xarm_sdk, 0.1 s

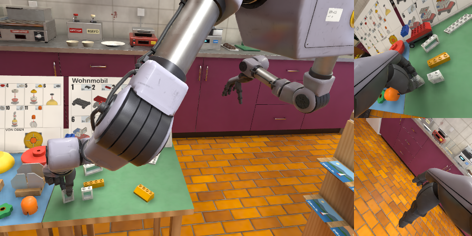R 491 -317 148, 0 0 -100, 100 0 0, 96, tips 15 -12 123, 26 105 124, 5 106 125, -16 106 122, -40 102 103. L 281 518 42, 0 0 -100, -100 -4 0, 10, tips 15 -34 124, 21 -58 125, 5 -58 124, -11 -40 63, -27 -38 57. Base. Camera -393 585 597, 76 -49 -43, -52 -85 7
right.set_servo_cartesian([490.8, -317.2, 148.2, -180.0, 0.0, 90.0])
right.set_gripper_position(850)
right.move_thumb(15.0, -12.0, 123.1)
right.move_index(25.9, 105.4, 124.4)
right.move_middle(5.0, 106.3, 125.3)
right.move_ring(-16.1, 106.2, 121.7)
right.move_little(-39.7, 102.0, 103.2)
left.set_servo_cartesian([280.6, 518.1, 42.0, 179.8, 0.0, -87.9])
left.set_gripper_position(84)
left.move_thumb(14.6, -33.5, 123.8)
left.move_index(21.4, -58.1, 125.4)
left.move_middle(5.0, -58.1, 124.4)
left.move_ring(-11.4, -40.4, 63.5)
left.move_little(-27.1, -37.7, 57.5)
base.move(0.0, 0.0, 0.0)

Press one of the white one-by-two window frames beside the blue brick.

right.set_servo_cartesian([490.6, -317.0, 148.1, -180.0, 0.0, 90.0])
left.set_servo_cartesian([280.8, 517.8, 42.2, 179.8, 0.0, -87.9])
left.set_gripper_position(0)
left.move_thumb(20.1, -69.9, 106.1)
left.move_index(19.4, -38.3, 117.3)
left.move_middle(5.0, -42.0, 116.5)
left.move_ring(-11.4, -40.4, 60.6)
left.move_little(-27.1, -37.7, 55.8)
